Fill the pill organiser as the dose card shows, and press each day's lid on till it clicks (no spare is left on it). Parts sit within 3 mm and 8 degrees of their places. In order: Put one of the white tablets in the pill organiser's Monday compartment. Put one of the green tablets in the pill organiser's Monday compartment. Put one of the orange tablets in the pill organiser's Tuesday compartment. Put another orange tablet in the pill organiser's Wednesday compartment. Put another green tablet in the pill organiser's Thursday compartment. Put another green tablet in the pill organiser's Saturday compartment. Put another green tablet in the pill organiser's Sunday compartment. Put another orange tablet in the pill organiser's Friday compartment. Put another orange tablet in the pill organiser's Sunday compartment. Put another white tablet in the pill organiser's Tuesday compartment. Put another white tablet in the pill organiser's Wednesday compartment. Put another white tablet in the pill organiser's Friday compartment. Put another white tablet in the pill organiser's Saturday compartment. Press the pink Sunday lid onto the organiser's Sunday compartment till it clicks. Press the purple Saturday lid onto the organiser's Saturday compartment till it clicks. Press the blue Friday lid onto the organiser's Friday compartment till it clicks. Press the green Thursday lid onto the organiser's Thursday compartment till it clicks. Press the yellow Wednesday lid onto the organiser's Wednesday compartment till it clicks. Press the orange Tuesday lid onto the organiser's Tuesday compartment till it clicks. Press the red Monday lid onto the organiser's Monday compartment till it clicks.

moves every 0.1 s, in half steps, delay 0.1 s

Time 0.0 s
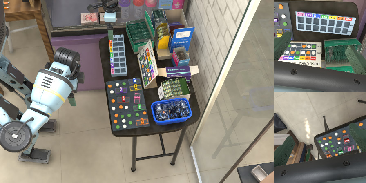C558 R440779422500600500504500600110e406738354 L473781507500600500503500600110e421734563

hold
B501499500
B502496501
B504492501
B506488502
B508484503
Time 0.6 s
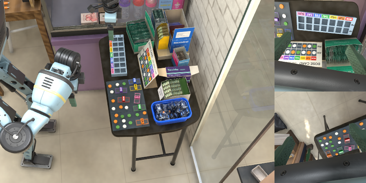C558 R441779421500600500503500600110e407738352 L473781506500600500503500600110e422734562

B510480504
B512477504
B513475504
B515472505
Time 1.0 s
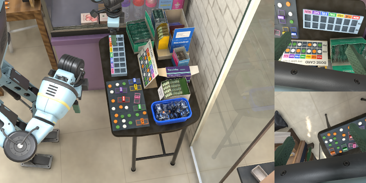C558 R446779412500600500502500600110e414738342 L478781497500600500502500600110e426734551

B516469505
B517467506
B518465506
B519464506
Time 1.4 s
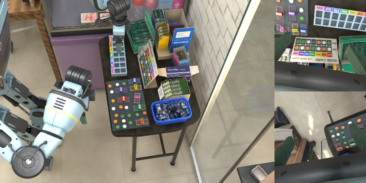C558 R454779399500600500500500600110e423738328 L484781485500600500500500600110e431734538

B519463506
B519463507
B519462507
B519463506
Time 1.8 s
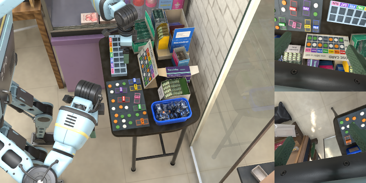C558 R464779385500600500498500600110e434738313 L492781471500600500498500600110e438734523

B519464506
B519465506
B518466506
B516469506
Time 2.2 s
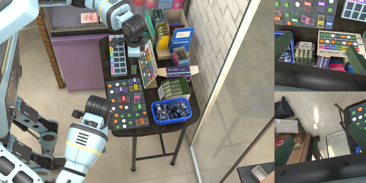C558 R473779371500600500496500600110e445738299 L500781458500600500496500600110e445734509

B515471505
B514473505
B512476504
B510480503
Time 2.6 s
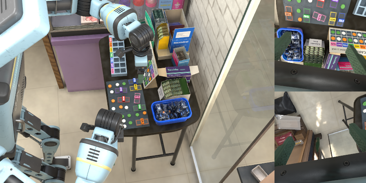C558 R481779360500600500495500600110e453738288 L506781447500600500495500600110e450734498

B509484503
B507487503
B505490502
B503494501
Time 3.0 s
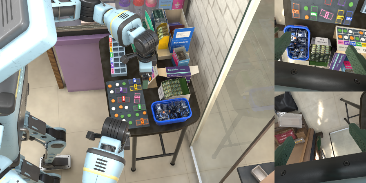C558 R485779354500600500494500600110e457738283 L509781442500600500494500600110e452734493

hold
hold
L480512514500498500460
L460526521500498500460
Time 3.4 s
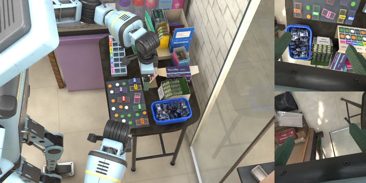C558 R485779353500600500494500600110e458738282 L509781441500600500493500600110e451735494

L441538529500496500460
L431544537500496500460
L426550541500496500460
L426550539500496500462
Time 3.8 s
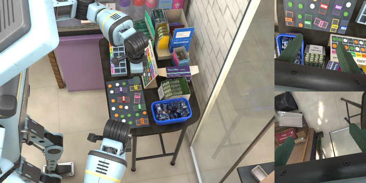C558 R485779353500600500494500600110e458738282 L496790449500600500491500600053e440739505

L429552536
L432558535500498500500
L438566532500496500500
L450574527500496500500e455510524
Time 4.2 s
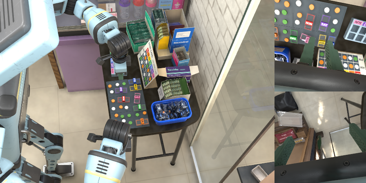C558 R485779353500600500494500600110e458738282 L482801456500600500489500599022e429742512

L467586517500496500500e471516507
L484590508500496500500
L495580503
L500562502500498500500
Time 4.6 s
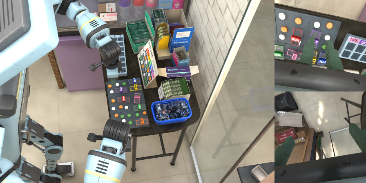C558 R485779353500600500494500600110e458738282 L474821460500600500485500599022e422748513

L500532500
hold
L500500500
hold
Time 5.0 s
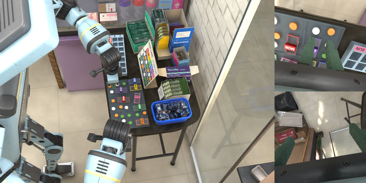C558 R485779353500600500494500600110e458738282 L473827460500600500485500599022e422749512

L500500498
L495504488500498500500
L489512479
L490532483500498500500
L498548493
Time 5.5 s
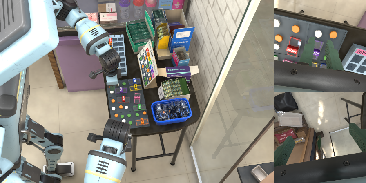C558 R485779353500600500494500600110e458738282 L472829457500600500484500599022e422751511

L500540498
L500520500
L500506500
hold
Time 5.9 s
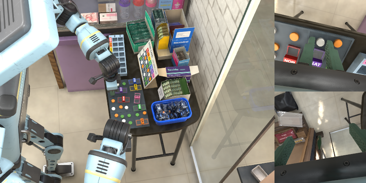C558 R485779353500600500494500600110e458738282 L472836457500600500483500599022e422754508

hold
L500500500500500500492
hold
hold
hold
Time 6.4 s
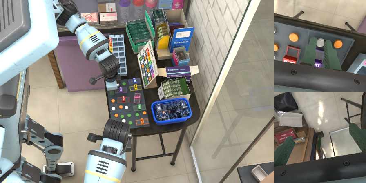C558 R485779353500600500494500600110e458738282 L472837456500600500483500599016e422754508

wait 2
L500478502
L500458508
L504456540
L506468576
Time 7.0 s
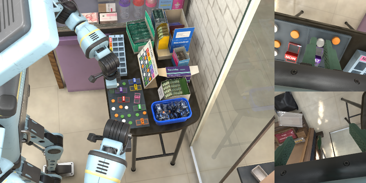C558 R485779353500600500494500600110e458738282 L472831458500600500483500599016e420750512

L508482599e472454545
L510494610e473456541
L510500610
L509500612
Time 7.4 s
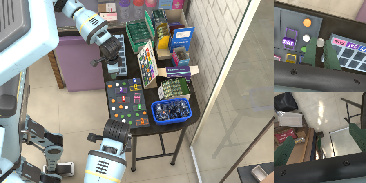C558 R485779353500600500494500600110e458739282 L474828480500600500483500599016e414742521

L510500610
L509500612
L510500610
L510500610
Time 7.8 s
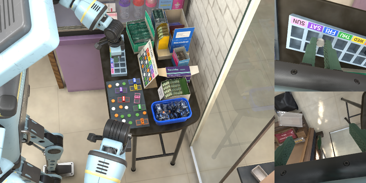C558 R485779353500600500494500600110e458738282 L476828502500600500483500599016e411738524

L510502610500500500500
L509506607
L507508588
L507508570
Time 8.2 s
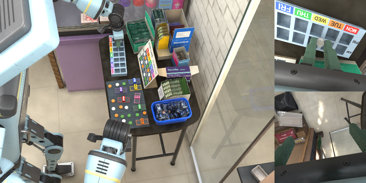C558 R485779353500600500494500600110e458738282 L478829529500600499483501599016e411737524

L505506538
L501502511
hold
hold
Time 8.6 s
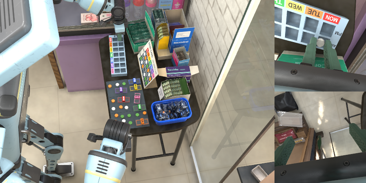C558 R485779353500600500494500600110e458738282 L479829536500600499483501599016e412738523

hold
L506506510
L511510515
L508514510
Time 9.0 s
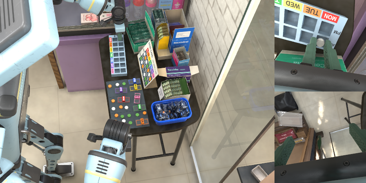C558 R485779353500600500494500600110e458738282 L480830537500600500483500599016e414739522

L501518502e513504491
L500514500e510502494
L502508500500500500510
hold
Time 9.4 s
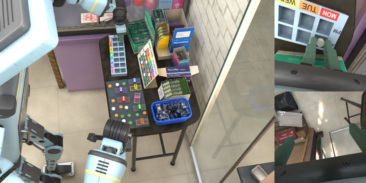C558 R485779353500600500494500600110e458738282 L480834538500600500483500599025e416740521

hold
hold
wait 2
L499480496500500500496
L500464484
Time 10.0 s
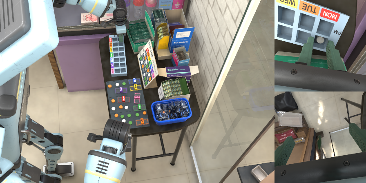C558 R485779353500600500494500600110e458738282 L480833538500600499483501599026e415739521

L504468450500502500500
L508484411500506500500
L509496395500506500500
L508500391500506500500
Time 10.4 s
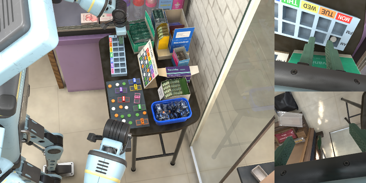C558 R485779353500600500494500600110e458738282 L482827524500600500486500599022e413737523

L509500389500506500500
L509500389500506500500e524512485
L509500389
L509500389500504500500
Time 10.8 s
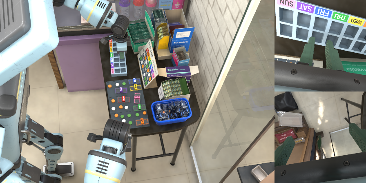C558 R485779353500600500494500600110e458738282 L483827502500600500490500599022e416739521

L508502391500506502500
L508506391500506502500
L508512411500506500500
L507514430498506500500
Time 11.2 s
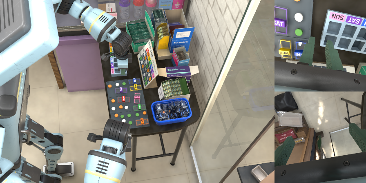C558 R485779353500600500494500600110e458738282 L485828475500600500494500600022e425747512

L503508464
L500502490
hold
hold
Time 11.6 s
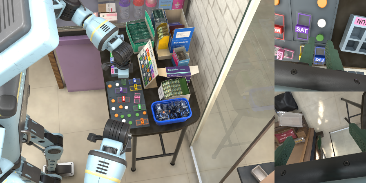C558 R485779353500600500494500600110e458738282 L486830469500600500496500600022e426749510

L500522500500502500500
L502540500
L500534498
L502516500
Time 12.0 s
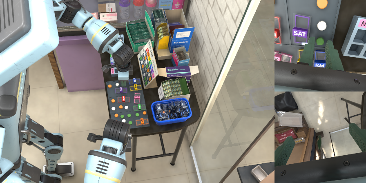C558 R485779353500600500494500600110e458738282 L486836468500600500497500600022e427751508

L500508500
hold
hold
L500500500500500500492
hold
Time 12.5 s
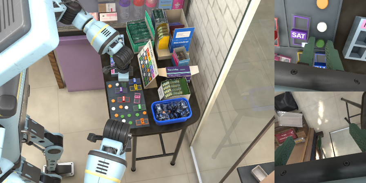C558 R485779353500600500494500600110e458738282 L486837468500600500497500600022e427752507

hold
hold
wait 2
L500480500e504486509
L499462506
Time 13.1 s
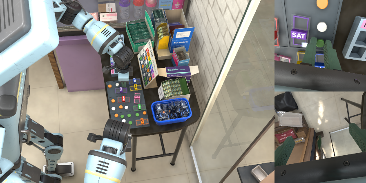C558 R485779353500600500494500600110e458738282 L486836468500600500497500600016e427750508

L494456532
L487464561500498500500
L484478583
L481494594500498500500
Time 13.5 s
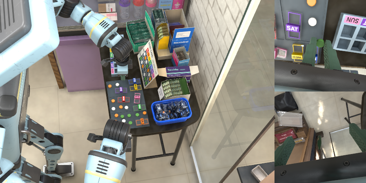C558 R485779353500600500494500600110e458738282 L485828475500600500496500600016e424746514

L480500596
L482500599500498500500
L480500596500496500500
L482500599
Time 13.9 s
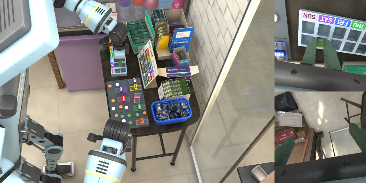C558 R485779353500600500494500600110e458738282 L480827499500600500494500600016e413739523

L482500597500498500500e479474518
L480502596
L480502596502498500500
L479506592502496500500
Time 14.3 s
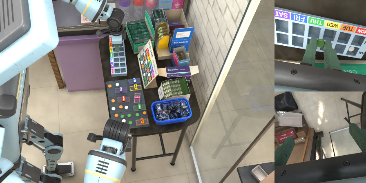C558 R486779353500600500494500600110e458738282 L477827518500600499493501600016e410735525

L484508581
L489510561500498500500
L494506533
hold
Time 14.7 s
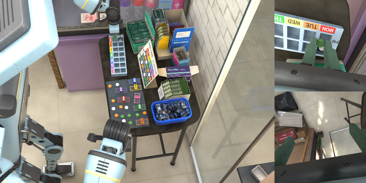C558 R485779353500600500494500600110e458738282 L473829536500600500491500600016e408734526

L500500500
hold
hold
L500514498
L500526498
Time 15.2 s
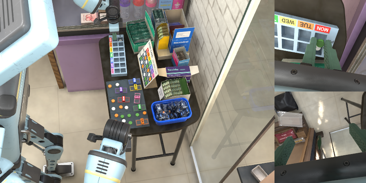C558 R485779353500600500494500600110e458738282 L473829537500600500491500600016e408735526

L500522500
L501508502500500500510
hold
L500500500
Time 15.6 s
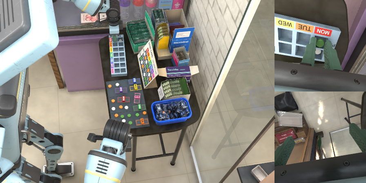C558 R485779353500600500494500600110e458738282 L473833537500600500491500600026e409737525

hold
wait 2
L499482496
L499466487
L498470458500498500500
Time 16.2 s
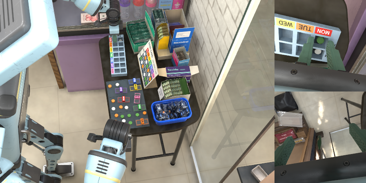C558 R485779353500600500494500600110e458738282 L473831536500600500491500600026e407734526

L496484425
L494494406500498500500
L495498402e502498500
L496500400500498500500
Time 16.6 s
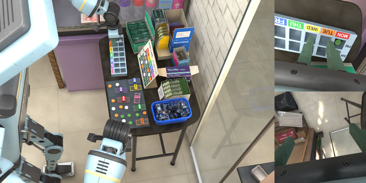C558 R485779353500600500494500600110e458738282 L472827522500600500489500599026e406733527

L498500401500496500500
L495502402
L493502402498498500500
L493500402498498500500
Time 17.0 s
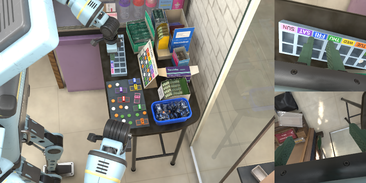C558 R485779353500600500494500600110e458738282 L471827497500600500487500599026e409737525

L495500402500498500500
L497504404500498500500e531530475
L496508406500498502500e534530471
L497510419500496502500
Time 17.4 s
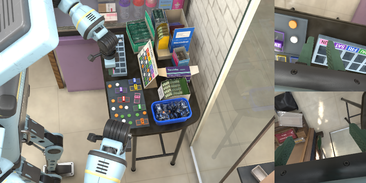C558 R485779353500600500494500600110e458738282 L470828476500600500486500599026e415744519

L497512437
L496510466
hold
hold
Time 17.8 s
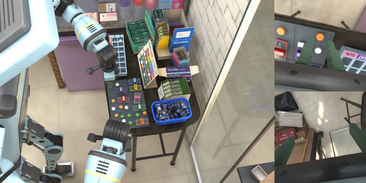C558 R485779353500600500494500600110e458738282 L469830464500600500484500599026e418748515

hold
L500520502
L500538502500498500500
L500534500
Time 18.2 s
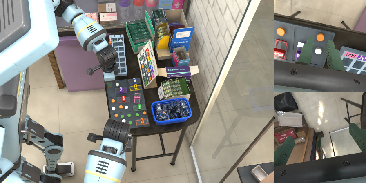C558 R485779353500600500494500600110e458738282 L469833465499600500484500599026e418750514

L500518500
hold
L500502500
L502500500500500498488
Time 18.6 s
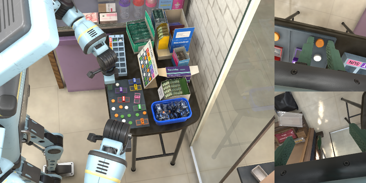C558 R485779353500600500494500600110e458738282 L469837465500600500483500599026e418751513

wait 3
L500500500500500500497
hold
hold
L500478500
